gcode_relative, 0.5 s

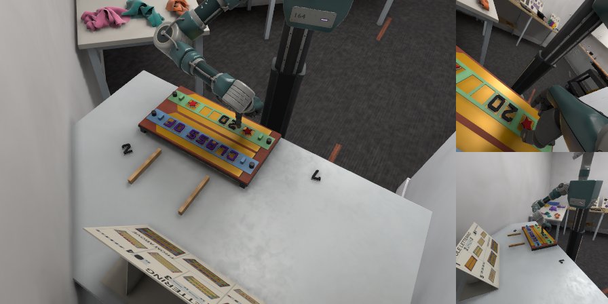R 303 -137 60, 0 0 -100, -96 29 0, 31, tips 15 15 124, 15 79 125, 6 44 74, -10 40 66, -21 39 60. Base. Camera 1084 -85 886, -60 -7 -79, -20 98 6

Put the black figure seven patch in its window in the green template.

G91 G1 X40.1 Y106.4 Z0.1 A0.1 B0.0 C5.5 S31.5
